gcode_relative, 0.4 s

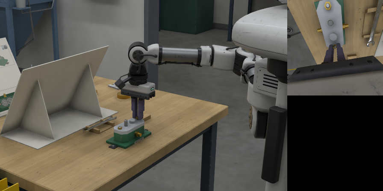R 766 4 72, 0 0 -100, 96 28 0, 12. Base. Camera -402 1027 683, 70 -63 -33, -67 -74 0

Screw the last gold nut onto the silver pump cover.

G91 G1 X-0.2 Y0.0 Z-0.3 A0.0 B0.2 C-46.0 S0.0
